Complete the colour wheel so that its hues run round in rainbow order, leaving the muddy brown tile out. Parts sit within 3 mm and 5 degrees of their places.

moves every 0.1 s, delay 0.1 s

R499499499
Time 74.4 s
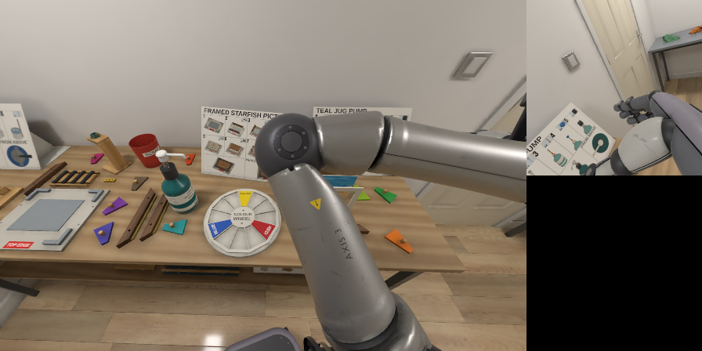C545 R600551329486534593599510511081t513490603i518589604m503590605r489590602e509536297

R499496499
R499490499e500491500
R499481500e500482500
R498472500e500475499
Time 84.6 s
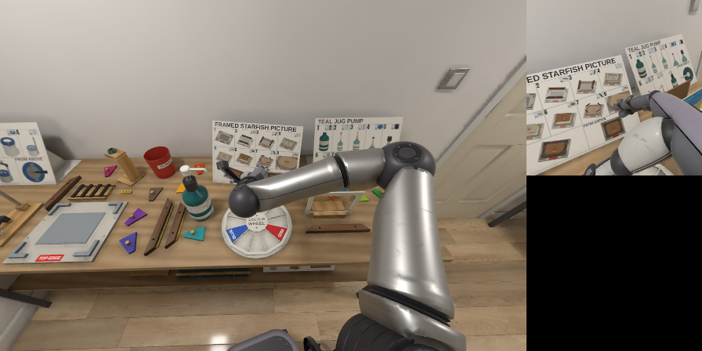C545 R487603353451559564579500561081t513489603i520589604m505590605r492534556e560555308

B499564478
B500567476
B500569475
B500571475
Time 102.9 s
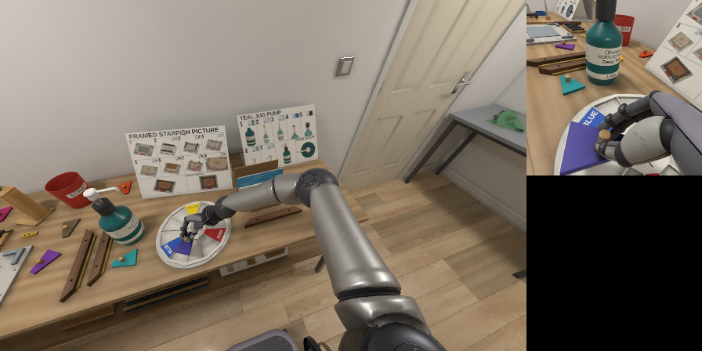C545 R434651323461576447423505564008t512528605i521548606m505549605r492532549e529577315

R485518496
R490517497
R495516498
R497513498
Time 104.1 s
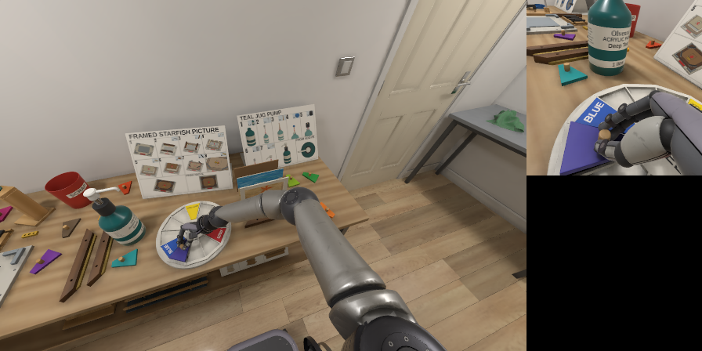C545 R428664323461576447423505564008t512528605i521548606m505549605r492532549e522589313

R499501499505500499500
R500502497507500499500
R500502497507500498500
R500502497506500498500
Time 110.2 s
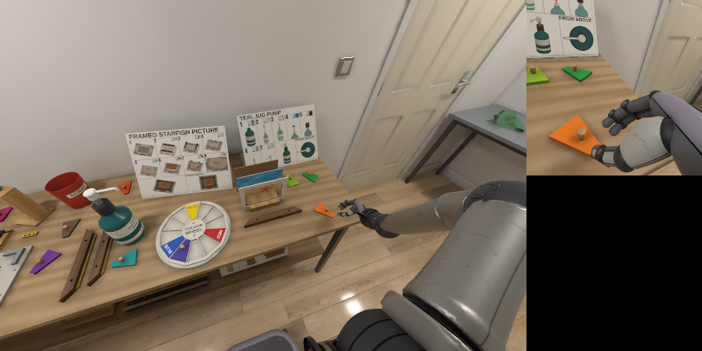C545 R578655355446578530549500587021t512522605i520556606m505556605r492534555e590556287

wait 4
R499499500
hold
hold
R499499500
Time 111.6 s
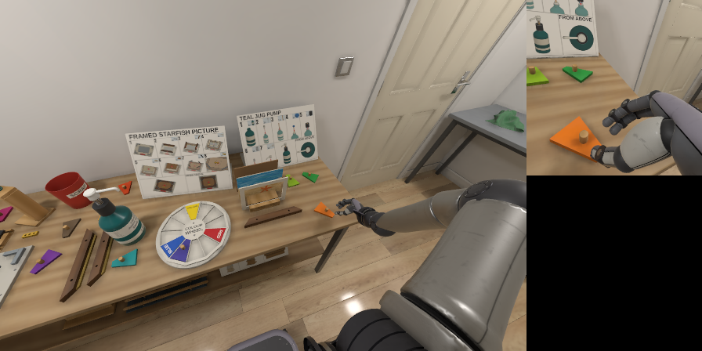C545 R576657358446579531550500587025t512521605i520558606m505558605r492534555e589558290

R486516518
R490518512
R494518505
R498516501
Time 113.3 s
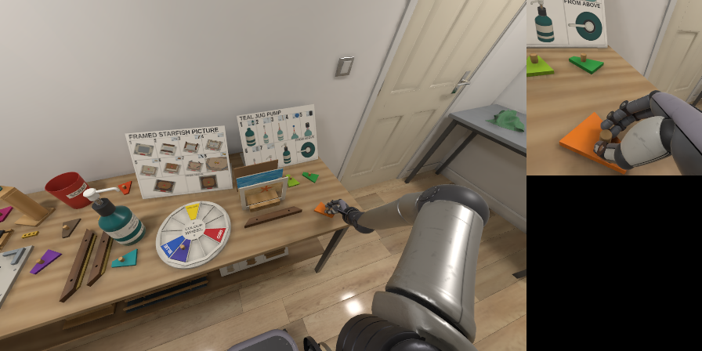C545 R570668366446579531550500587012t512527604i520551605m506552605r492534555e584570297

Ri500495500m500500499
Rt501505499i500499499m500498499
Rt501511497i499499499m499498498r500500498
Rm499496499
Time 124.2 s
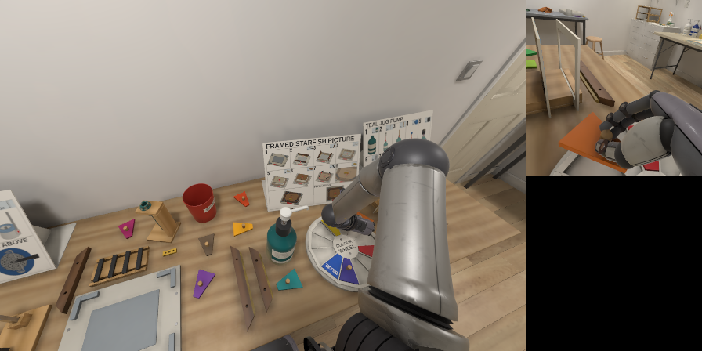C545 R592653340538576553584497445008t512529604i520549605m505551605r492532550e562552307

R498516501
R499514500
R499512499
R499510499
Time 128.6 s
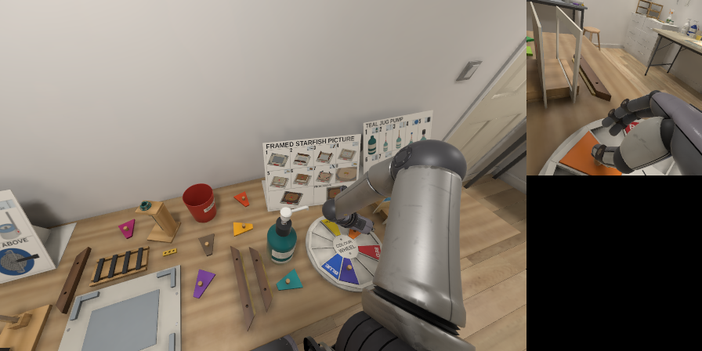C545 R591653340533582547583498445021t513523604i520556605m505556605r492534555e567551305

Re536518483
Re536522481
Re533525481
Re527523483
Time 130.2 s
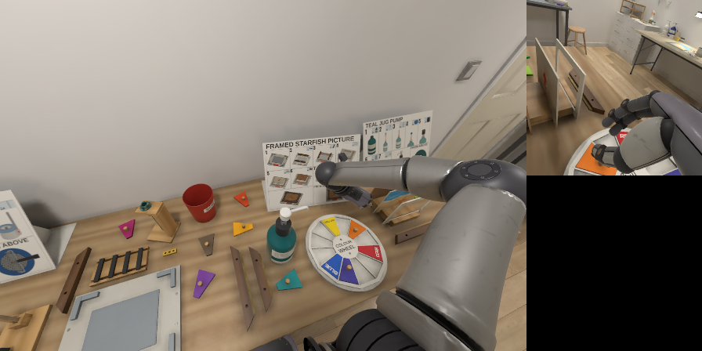C545 R581625350537584541576498436021t513523604i520556605m505556605r492534555e582552294

R435460518504498497500
R430467515503495497500e448479519
R425476512503493497500e445483517
R423483510503491498500e445488515
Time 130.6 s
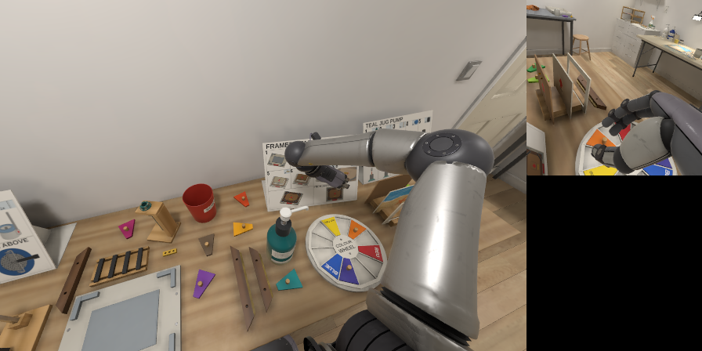C545 R558611356539580545578497438021t513523604i520556605m505556605r492534555e567544301

R422492507503489499500
R423498504502486499500
R423506501502484500500
R424512499502482500500
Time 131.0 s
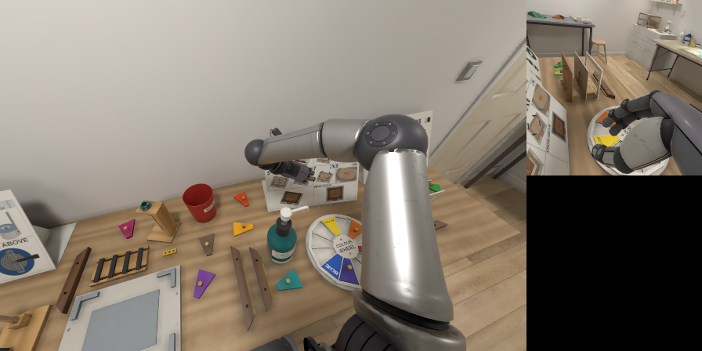C545 R531609359533578553586497450021t513523604i520556605m505556605r492534555e547541306

R426519496501480500500
R429525493500478501500
R434532490499476501500
R439538487499474501500
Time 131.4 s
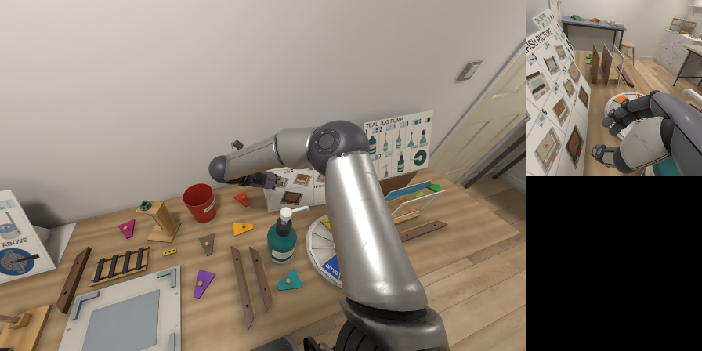C545 R504616358519578560596498472021t513523604i520556605m505556605r492534555e530545308

R447544485498472501500
R453549483497470501500
R463553481498468501500
R472555479500467501500
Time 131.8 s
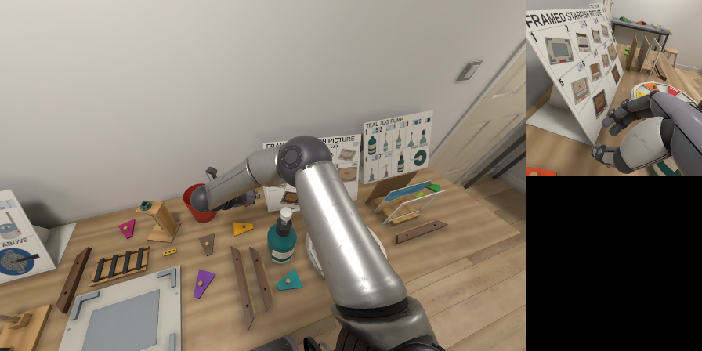C545 R485632353497579561600498506021t513523604i520556605m505556605r492534555e518552309

R482555479501466502500
R491552481501467502500
R500541485500471501500
R504528489499477500500
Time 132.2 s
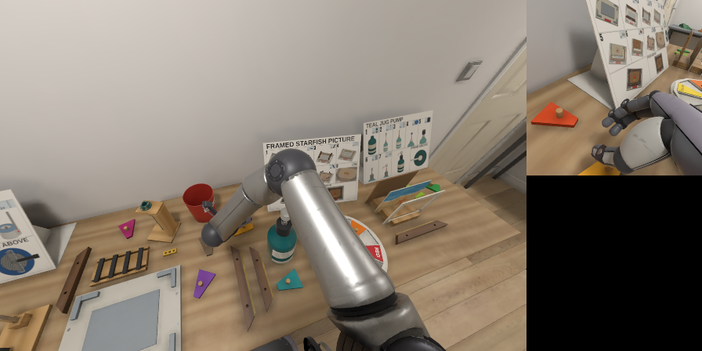C545 R478652346472579555589499546021t513523604i520556605m505556605r492534555e514559310

R504515494499486500500
hold
R501501499
hold
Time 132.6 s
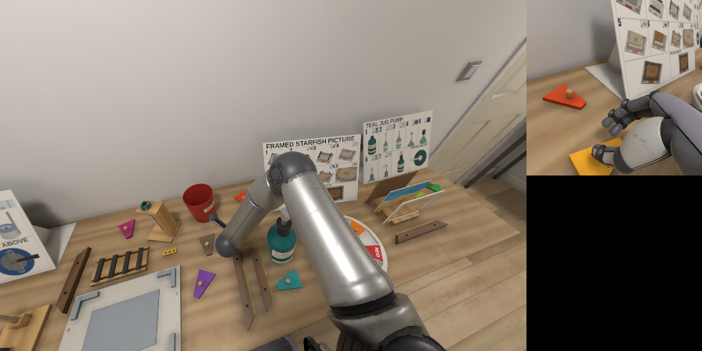C545 R479657344464579549580500560021t513523604i520556605m505556605r492534555e514562311

hold
R505506501t500497500i500502500m500502500
R508513502
R509518502t500498500m500502500
R505519501
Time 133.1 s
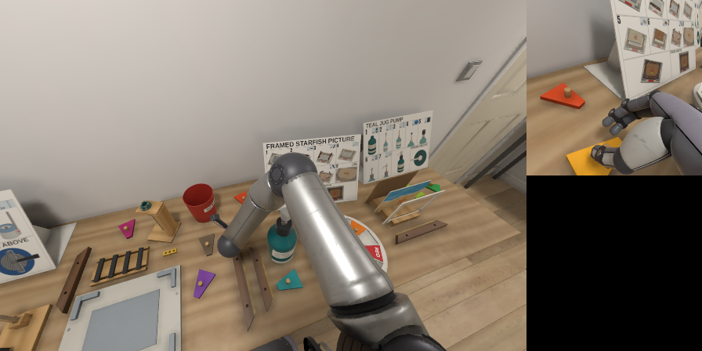C545 R480659345464579549580500560024t513521604i520557605m505557605r492534555e515563311

R502517500
R500515499
R500511499
R500509499
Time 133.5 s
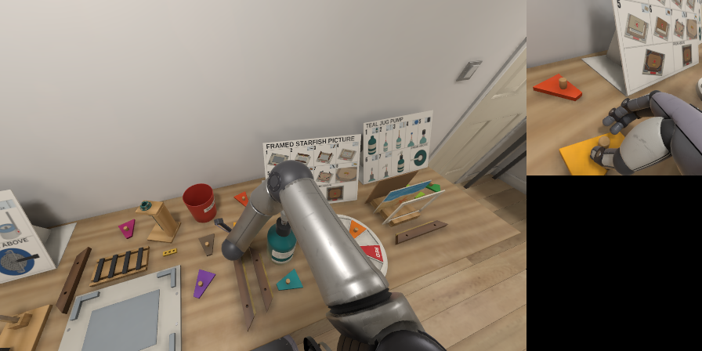C545 R481666345464579549580500559026t512520604i520558605m505558605r492534555e514568312

R500505499
hold
hold
hold
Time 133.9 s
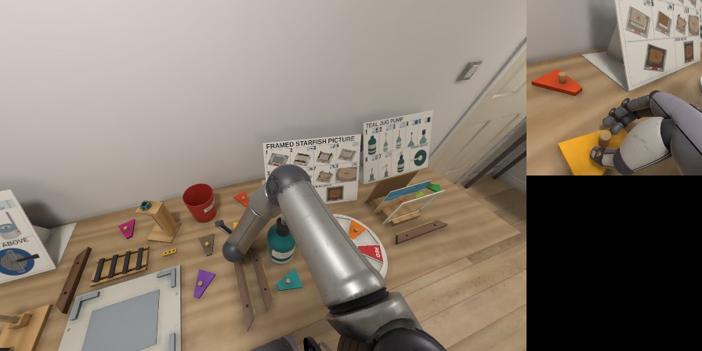C545 R482668345464579549580500560026t512520604i520558605m505558605r492534555e514570312

R499500499t500504500i500495500m500496500
Rt500505500m500495500
Ri500494500m500495500
R499500499t500504500i500494500m500495500
Rt500503500i500494500m500495500
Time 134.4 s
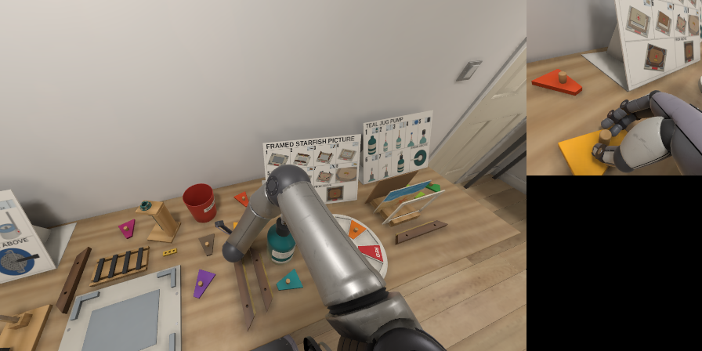C545 R481668345464579549580500559017t513524604i520553605m505554605r492534555e514571312

Rt500503500i500494500m500495500
Rt500504500i499494500m500495500
Rt500499500i499499499m500495500
Rt500504499i499497499m500499499
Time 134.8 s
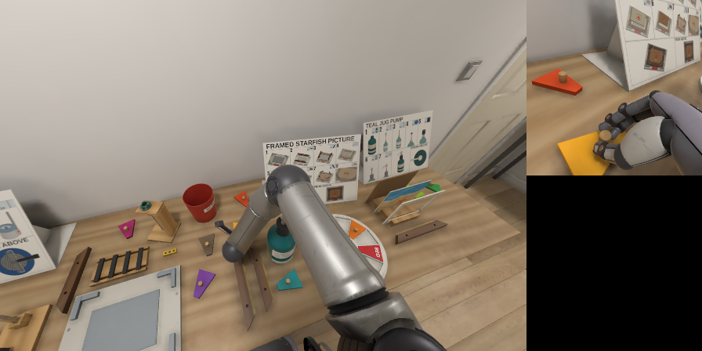C545 R481668345464579549580500559010t513526605i521548606m505549605r492534555e513571312

Rt501508497i499496498m500498498r500500498
Rt501510497
Rt500507498m500498499r500500497
Rt500506499
Rr500499499
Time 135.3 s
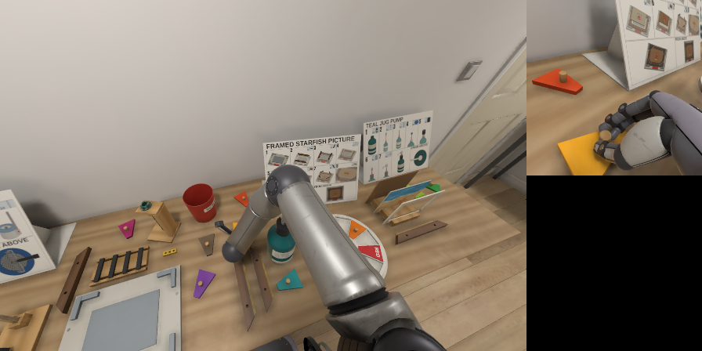C545 R481668345464579549580500560008t513527604i520547606m506549605r492534553e514571312

Rr500499499
hold
Rr500499499
Rr500499499
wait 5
R499491499
R498482500500501500500
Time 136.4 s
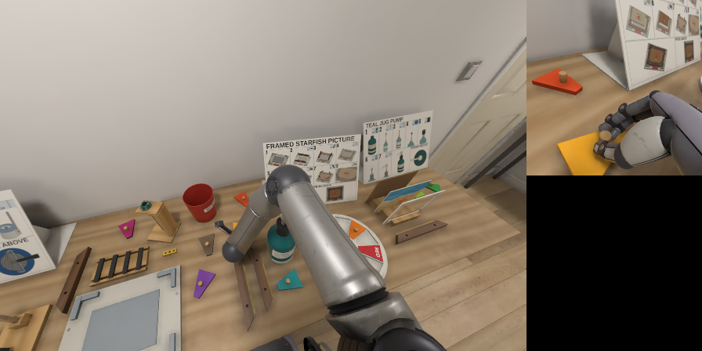C545 R481668345464579549580500560009t513527605i520547606m506549605r492532551e514571312

R492473501501509501500
R485469503501518501500
R482465505501527502500
R484461507501534502500
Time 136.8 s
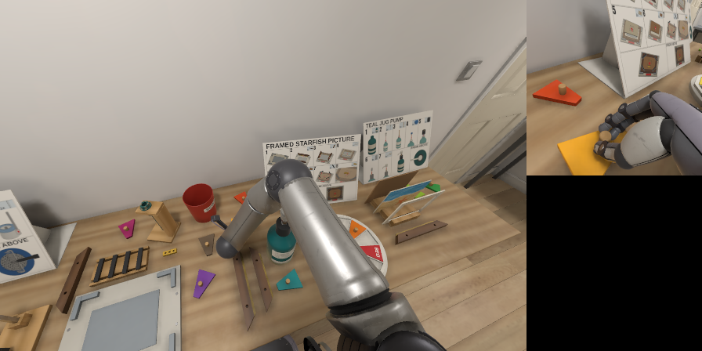C545 R479661346468579553586500552009t512527605i520547605m506549605r492532551e513566311

R492460509501537502500
R501460511500539502500
R512462512500538502500
R522465514500538502500
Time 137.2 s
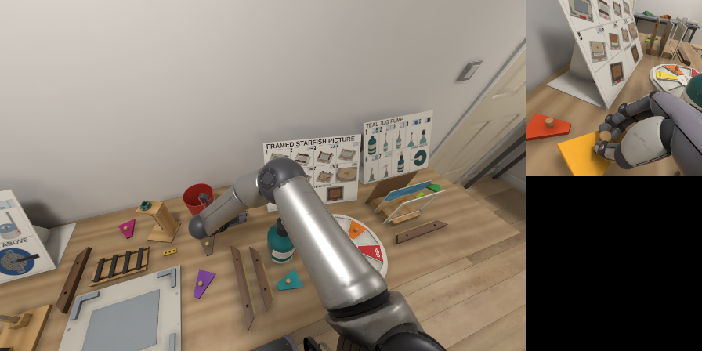C545 R477647349491577563599503511009t512527605i520547605m506549605r492532551e510564309

R533469514500538502500
R541472514501537502500
R550476514501536502500
R557480513501534501500
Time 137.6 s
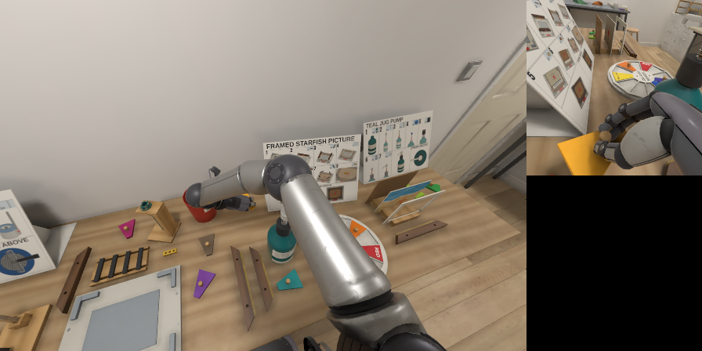C545 R488635354519578560593505464009t512527605i520547605m506549605r492532551e514563310

R564485512500532501500
R568489509500530502500
R572494507500527503500
R574498504499525503500
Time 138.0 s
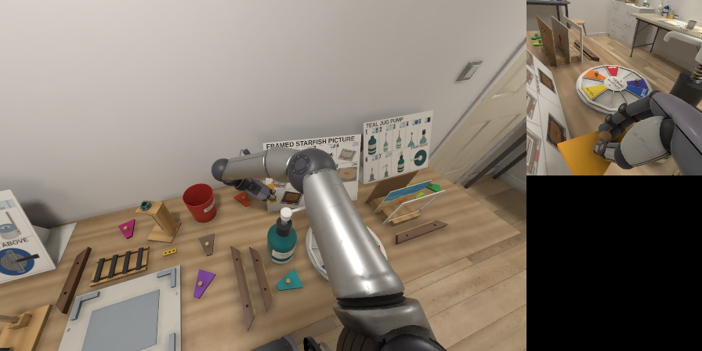C545 R510630359539578549572507431008t512527605i520547605m506549605r492532551e526561313

R575503501498522504500
R576507498498520505500
R575512495498517505500
R575516492499515505500
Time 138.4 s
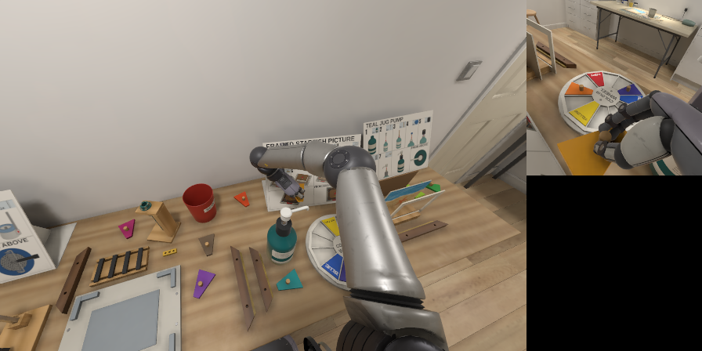C545 R537631360547581534548509413008t512527605i520547605m506549605r492532551e544561314

R573522487499512504500
R571526483500510502500
R565532478500508500500
R557535474501506497500
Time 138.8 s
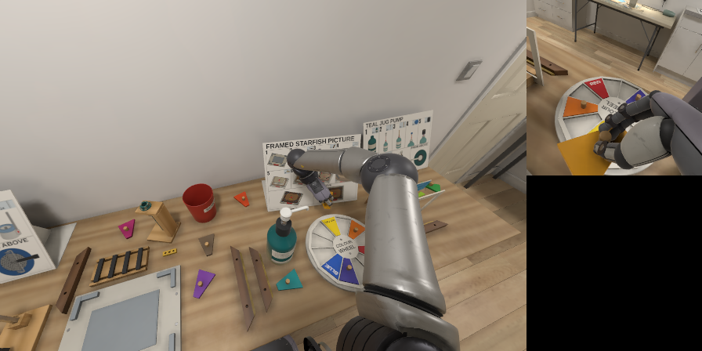C545 R564638356547584525533510406008t512527605i520547605m506549605r492532551e561563310

R541534474502505495500
R525529477502503494500
R511518485
R503507492501500497500
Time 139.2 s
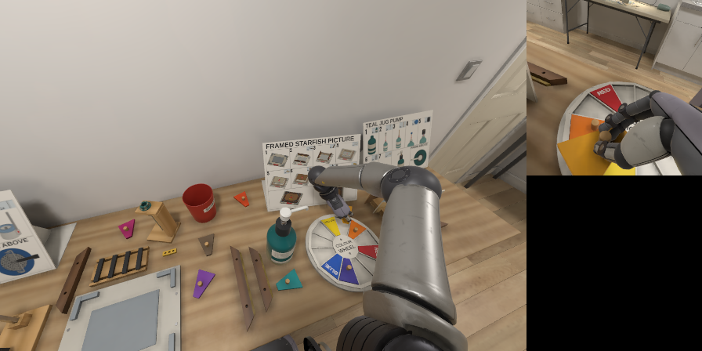C545 R580650348553582524527510404008t512527605i520547605m506549605r492532551e570568307

R500501497
hold
hold
R499508500500502500500
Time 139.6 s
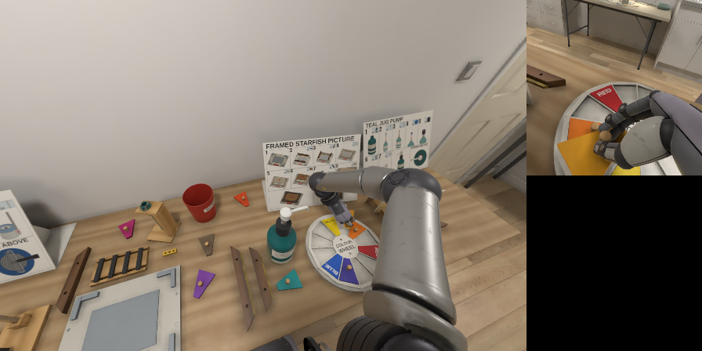C545 R582653346555580524527510404008t512527605i520547605m506549605r492532551e571569307

R499517500501504500500
R499522500
R500519500
R499515499
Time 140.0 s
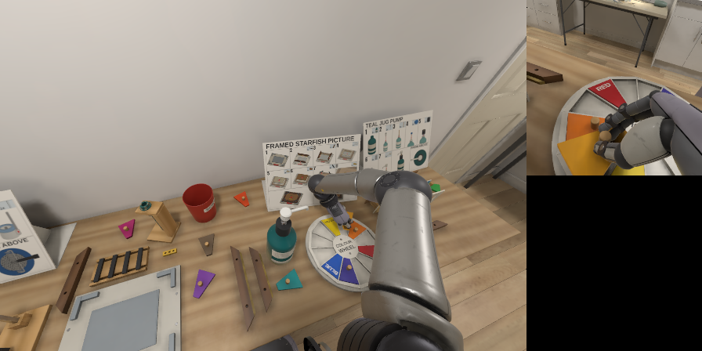C545 R582658346556580523524511404008t512527605i520547605m506549605r492532551e569572308

R499511499
R499507498501500500500
R499505496
R499502495
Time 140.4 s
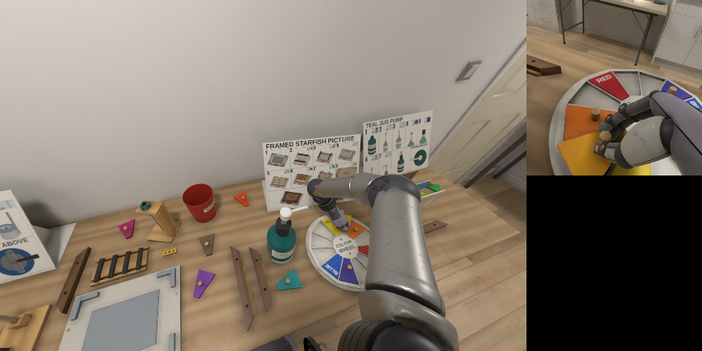C545 R582662346556580523524511404008t512527605i520547605m506549605r492532551e567575309

R498501494499500500500
R498500495498500500500
R498500496497500500500
R499501499495500501500
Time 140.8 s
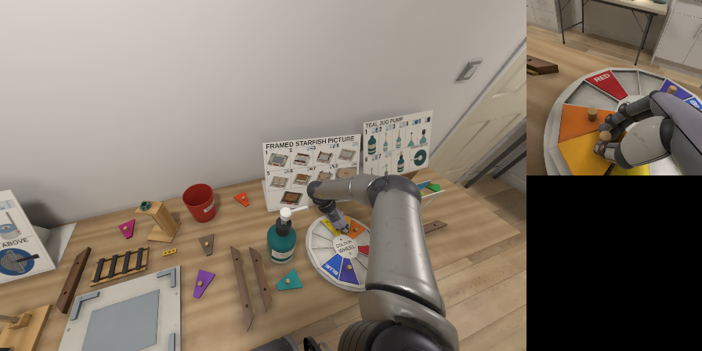C545 R581663344556580522524511403008t512527605i520547605m506549605r492532551e567575309

R500502501494500502500
R500502502493500502500
R500502502494500501500
R499501501496500501500
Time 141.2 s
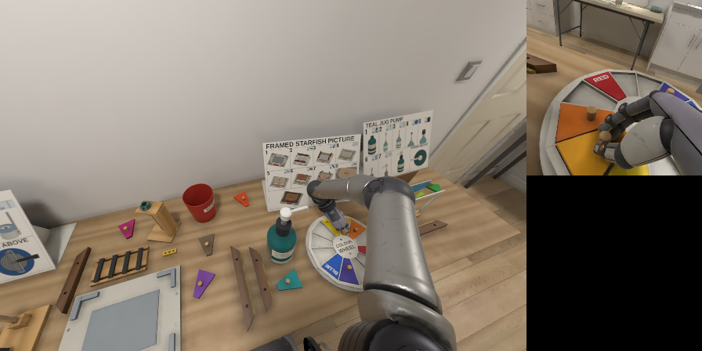C545 R581664344554582517524504403008t512527605i520547605m506549605r492532551e565578310

hold
hold
hold
Rt500503499i500498499m500499499r500500499
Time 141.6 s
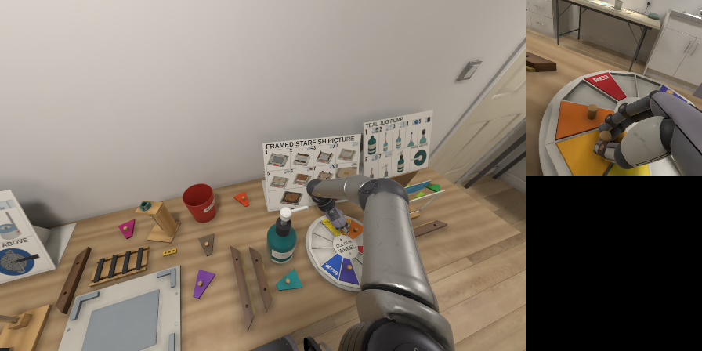C545 R581665345554583514524501403008t512527605i520547605m506549605r492532551e564579310

Rt500501500i500500501m500499500r500499500
Rt500498500i500502500m500502500r500500501
R500499499t500497500i500503500m500503500r500500501
Rt500496500i500504499m500504500
Rt500496500i500508500m500505500r500501501
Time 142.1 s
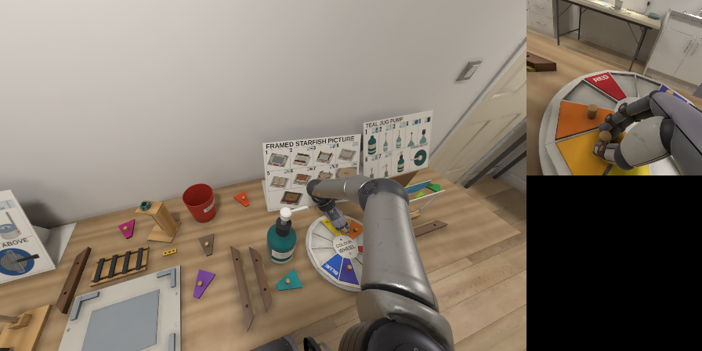C545 R581665345554583514524501403012t512525605i520549606m506550605r492532551e564579310

Rt500498500m500504500r500501503
Ri500504500r500502503
Rr500501503
Rt501500500r500501502
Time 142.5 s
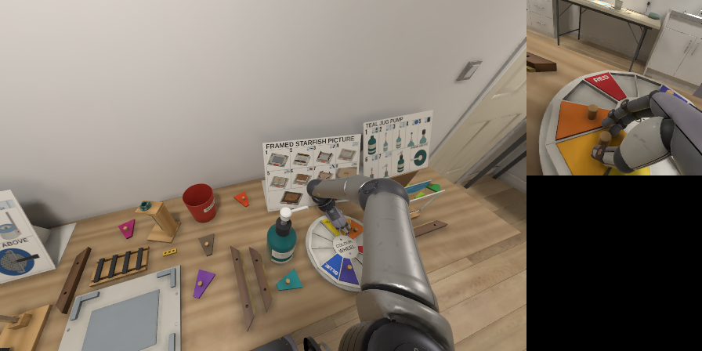C545 R581665345554583514524501403021t512522605i520556606m506555605r492533553e564579310

R499494499
R499485499
R498472500500497500500
R496459502500493499500
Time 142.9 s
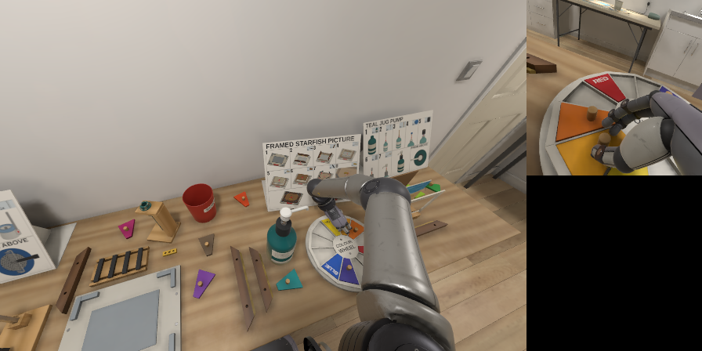C545 R581663345554583514524501403021t513522605i520556605m506556605r492534555e565578310

R488448507500488499500e512467492
R478441515500484499500e504465494
R465442524501481498500e491470500
R454449532502480496500
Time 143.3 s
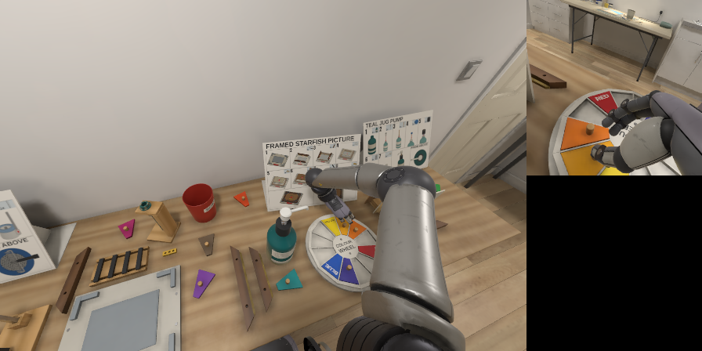C545 R577647348552583521536501407021t513522605i520556605m506556605r492534555e569566308

R446461538502481495500
R442472542502482495500
R445482539502484497500
R454489532501488499500
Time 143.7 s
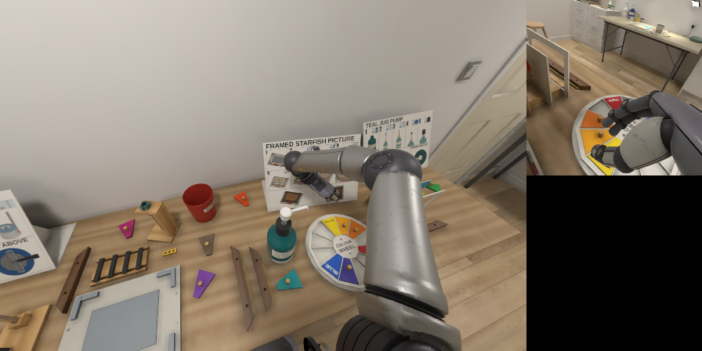C545 R560631361549580534557500418021t513522605i520556605m506556605r492534555e557560311

R469494520501492500500
R484497510
hold
hold
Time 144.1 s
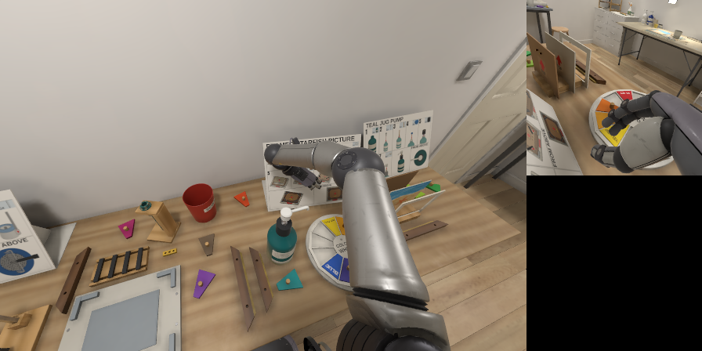C545 R548629370546579541566501425021t513522605i520556605m506556605r492534555e546562314

hold
hold
B500505500
B501515500
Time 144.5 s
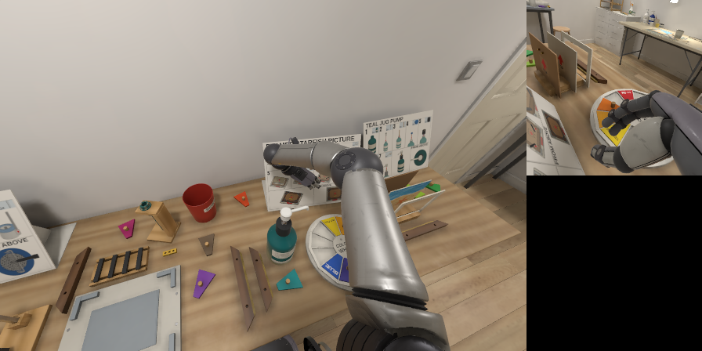C545 R547629370545579541566501425021t513522605i520556605m506556605r492534555e545562314

B502526500
B504536500
B504545501
B505553501
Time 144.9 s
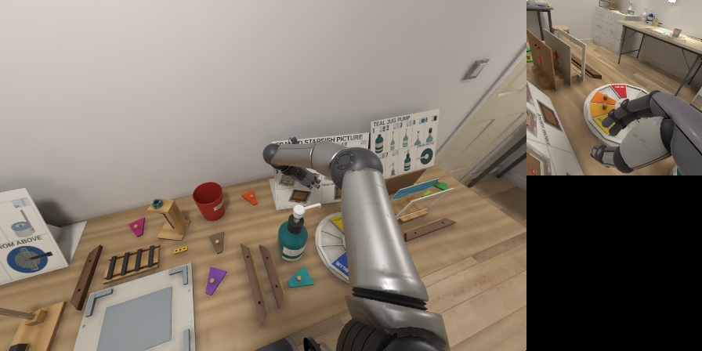C545 R547629370545579541566501425021t513522605i520556605m506556605r492534555e547562314

B505559501
B505563500
B505566501
B506567501
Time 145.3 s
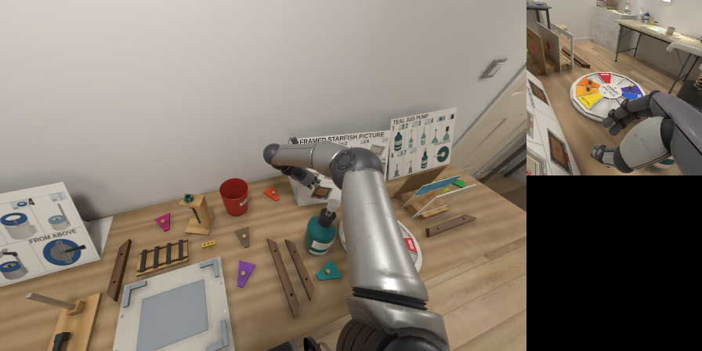C545 R547629370545579541566501425021t513522605i520556605m506556605r492534555e549562315

B506566501
B506563500
B505559500
B504553501
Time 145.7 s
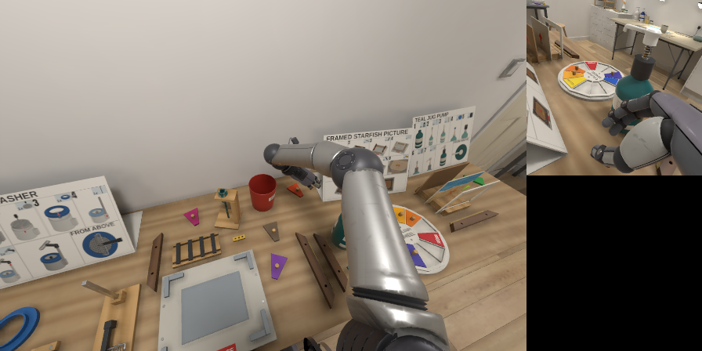C545 R548629370545579541566501425021t513522605i520556605m506556605r492534555e549562315

B504545501
B504536500
B502527500
B501517500
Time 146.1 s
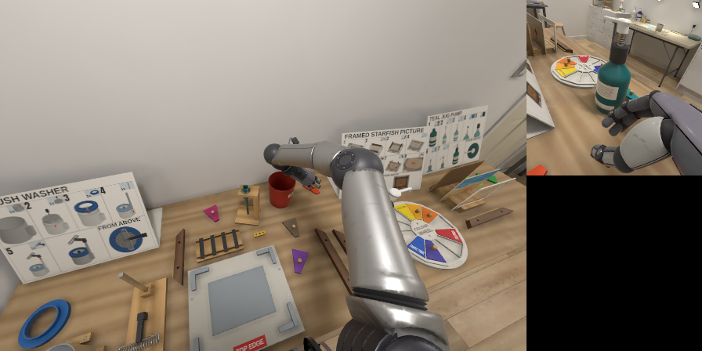C545 R548628370546579541566501425021t513522605i520556605m506556605r492534555e548562314

hold
hold
hold
hold
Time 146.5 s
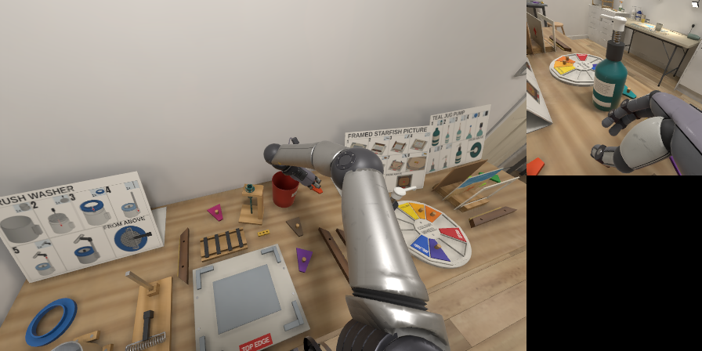C545 R547629370545579541566501425021t513522605i520556605m506556605r492534555e545562314

hold
hold
hold
hold
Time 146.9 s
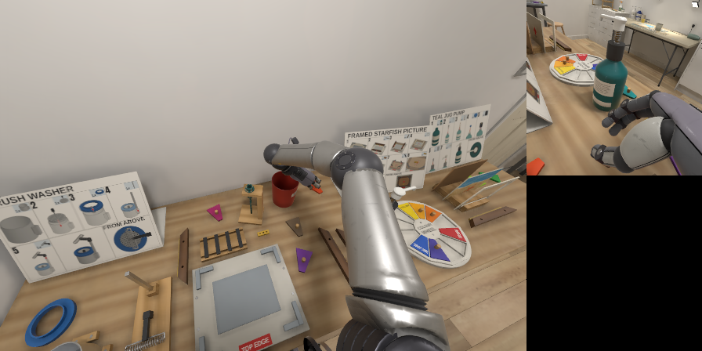C545 R547629370545579541566501425021t513522605i520556605m506556605r492534555e545562314

R499487499502500498500
R495474498504498496500
R484461496506492494500
R471456493506484493500
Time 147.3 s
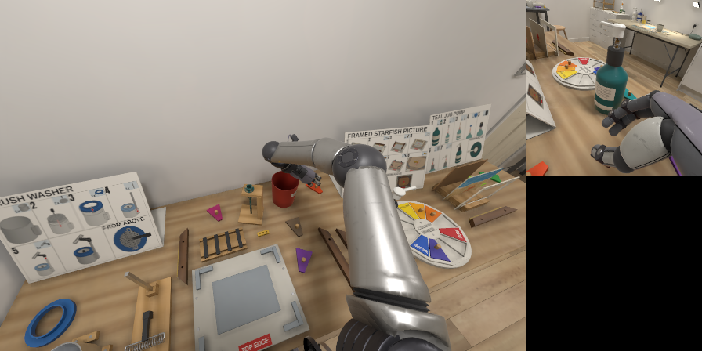C545 R546623370547577544567501426021t513522605i520556605m506556605r492534555e545560313

R457462491506476494500
R449473491505470496500
R444484491504467498500
R443490491502466499500
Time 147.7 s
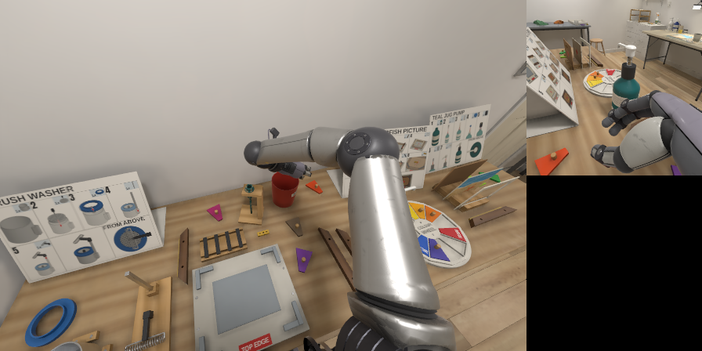C545 R531611369535570562586501450021t513522605i520556605m506556605r492534555e544549310

R442494491502466499500
R442496491501466499500
R442498491501465500500
R442500492501465500500
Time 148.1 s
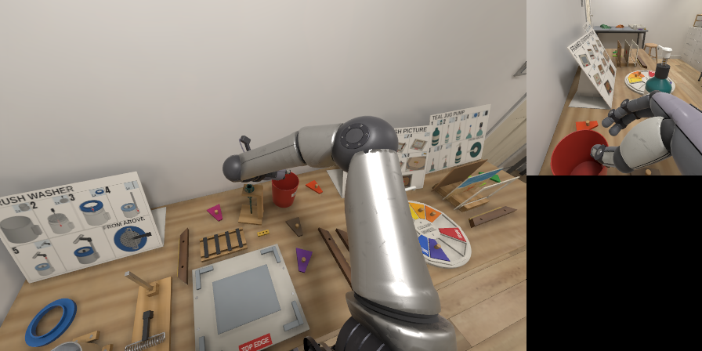C545 R510609366508568573599500489021t513522605i520556605m506556605r492534555e539543308

R442502492501465500500
R442504493500466500500
R442506493499466500500
R443508494499466500500
